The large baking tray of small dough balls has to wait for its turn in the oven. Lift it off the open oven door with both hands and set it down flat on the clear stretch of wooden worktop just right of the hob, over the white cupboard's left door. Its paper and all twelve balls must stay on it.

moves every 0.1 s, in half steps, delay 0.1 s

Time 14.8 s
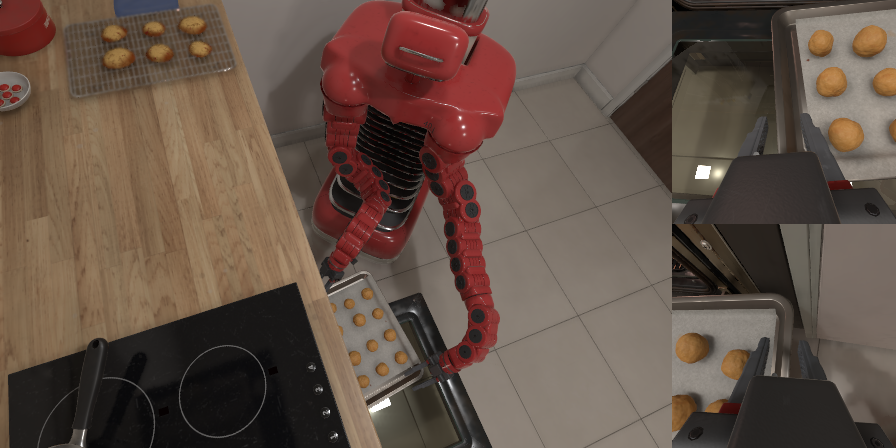C564 R510838340459579455456526586035e562796413 L589838267440574470455499589039e630780337

R499520497 L499520502
R499512497 L499514502
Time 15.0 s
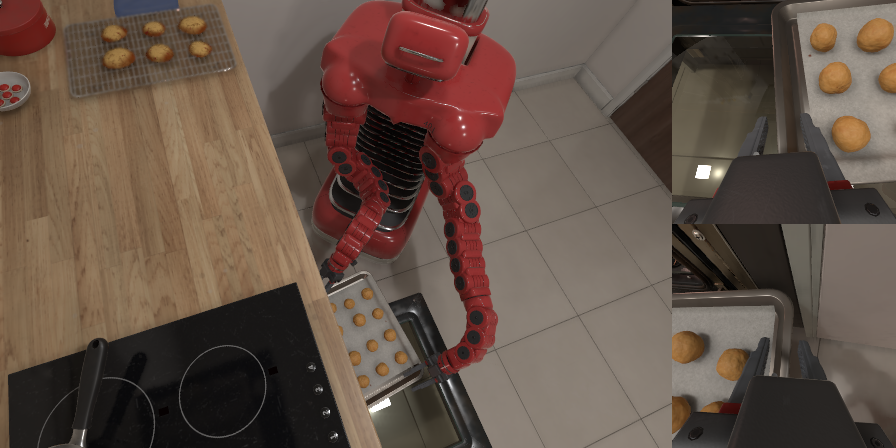C564 R510841340458579455456526586035e561798413 L589841266440574470455500589039e630781336

R501508498 L497508501
hold
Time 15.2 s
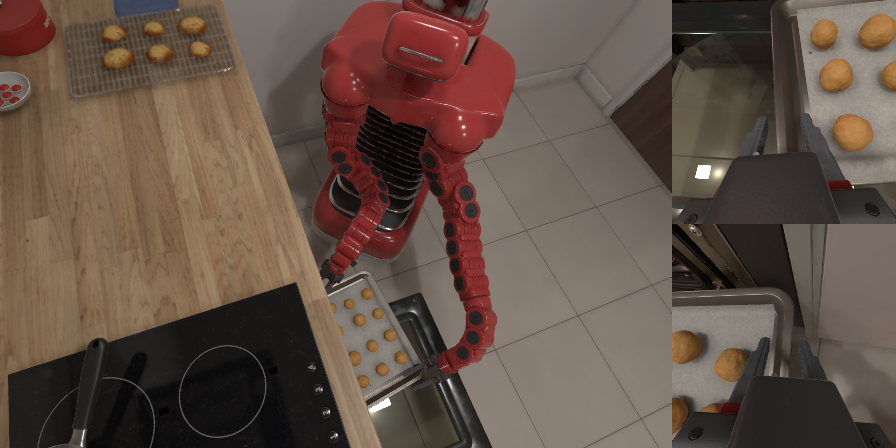C564 R510841340458579455456526586035e561799413 L589842267440574470455500589039e630781336

hold
hold
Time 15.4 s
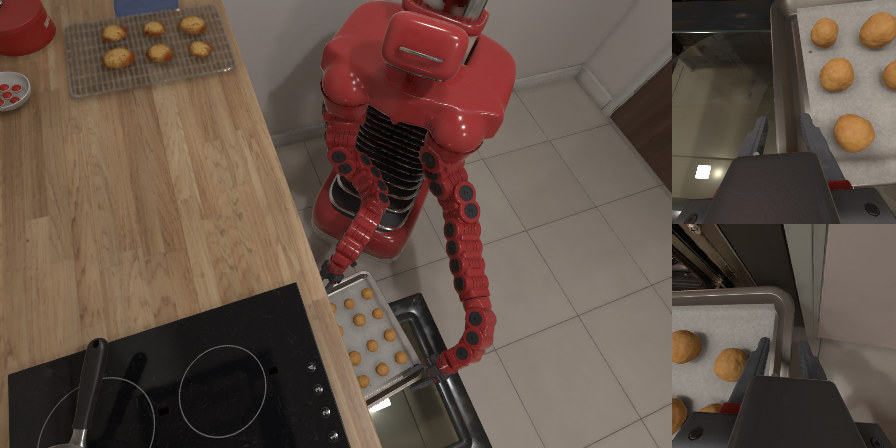C564 R510842340458579455456526586035e561799413 L589842266440574470455500589039e630781336

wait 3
L500498500
hold
hold
